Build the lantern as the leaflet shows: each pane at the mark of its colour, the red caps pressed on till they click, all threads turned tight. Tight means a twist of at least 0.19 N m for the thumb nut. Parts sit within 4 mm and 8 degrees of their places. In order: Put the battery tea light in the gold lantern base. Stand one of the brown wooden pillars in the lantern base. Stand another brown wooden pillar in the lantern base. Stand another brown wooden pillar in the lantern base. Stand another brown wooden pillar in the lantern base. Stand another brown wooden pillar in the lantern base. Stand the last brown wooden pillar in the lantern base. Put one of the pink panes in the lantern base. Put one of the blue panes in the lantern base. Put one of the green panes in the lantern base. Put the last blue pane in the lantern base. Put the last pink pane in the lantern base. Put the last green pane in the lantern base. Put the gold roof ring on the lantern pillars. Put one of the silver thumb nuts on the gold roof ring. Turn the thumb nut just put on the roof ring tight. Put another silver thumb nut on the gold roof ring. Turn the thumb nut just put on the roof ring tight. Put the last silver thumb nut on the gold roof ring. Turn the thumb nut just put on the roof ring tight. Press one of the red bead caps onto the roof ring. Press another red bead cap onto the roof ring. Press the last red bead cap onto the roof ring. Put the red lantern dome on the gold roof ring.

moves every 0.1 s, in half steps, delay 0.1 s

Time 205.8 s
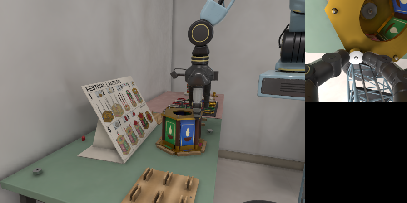C513 R544550428503600509533490594019t500477675i530599675m500520677r470594677e606387399

R503498499500530500500
R501500498500520500500
hold
hold
R500500500500500500500
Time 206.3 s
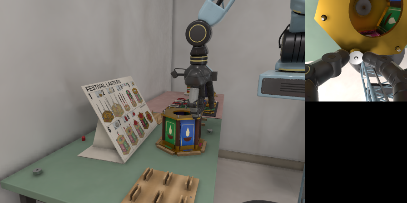C513 R544550428505600508549490587020t500477675i530599675m500520677r470594677e606389396

hold
hold
hold
R500500500500500500500
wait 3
Rt500515494m500476489
R503498499500498500500t500507498m500488496
R503498499500496500500t500499500m500499500
Rm500501500
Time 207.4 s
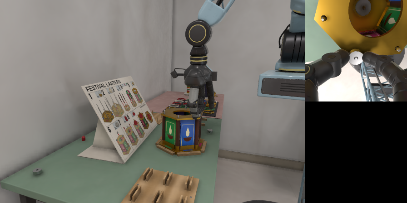C513 R544550428505600509549490587020t500477675i530599675m500521678r470594677e606389396

R503500499498492499500
R501500498498464499500t500499500
R502500501500430500500m500501500
R502500501500408500500t500497500m500502500
R502498501500402500500
